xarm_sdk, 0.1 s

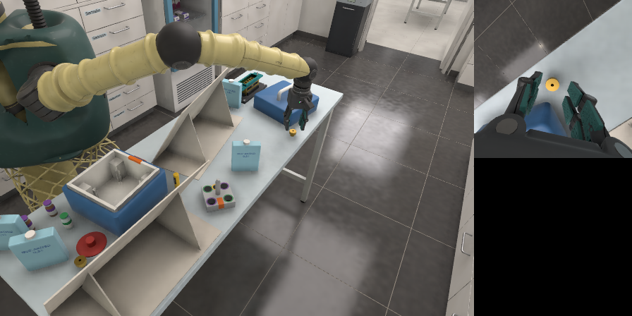R 934 -260 881, 0 1 -100, -99 13 0, 49. Base. Camera 479 -1199 1589, 18 73 -67, 98 -20 4
arm.set_servo_cartesian([934.3, -260.3, 880.6, -179.9, 0.5, -97.4])
arm.set_gripper_position(374)
base.move(0.0, 0.0, 0.0)

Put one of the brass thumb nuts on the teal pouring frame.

arm.set_servo_cartesian([935.5, -260.4, 873.1, -179.9, 0.5, -97.4])
arm.set_gripper_position(300)
base.move(0.2, 0.0, 0.0)
